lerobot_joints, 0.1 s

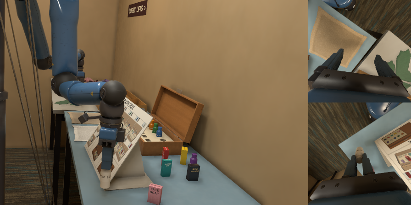R joints 90 0 102 0 -102 -48, 77 -572 957, 0 0 -100, 68 74 -1, 20. L joints 28 18 85 0 -102 -28, 490 431 981, 0 0 -100, 0 100 0, 94. Torso joints 845. Base. Camera -420 -1286 1344, 67 72 -20, 74 -66 11
{"right_j1.pos": 90.3, "right_j2.pos": 0.3, "right_j3.pos": 102.4, "right_j4.pos": -0.2, "right_j5.pos": -102.5, "right_j6.pos": -47.8, "right_grip.pos": 21, "left_j1.pos": 27.6, "left_j2.pos": 17.5, "left_j3.pos": 84.6, "left_j4.pos": 0.0, "left_j5.pos": -102.2, "left_j6.pos": -27.6, "left_grip.pos": 100, "t1.pos": 845.0, "forward.pos": 0.0, "left.pos": 0.0, "turn_left.pos": 0.0}

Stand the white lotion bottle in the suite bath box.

{"right_j1.pos": 86.4, "right_j2.pos": 6.8, "right_j3.pos": 98.3, "right_j4.pos": -0.2, "right_j5.pos": -105.0, "right_j6.pos": -43.9, "right_grip.pos": 18, "left_j1.pos": 27.6, "left_j2.pos": 17.5, "left_j3.pos": 84.6, "left_j4.pos": 0.0, "left_j5.pos": -102.2, "left_j6.pos": -27.6, "left_grip.pos": 100, "t1.pos": 845.0, "forward.pos": 0.1, "left.pos": -0.2, "turn_left.pos": 0.0}
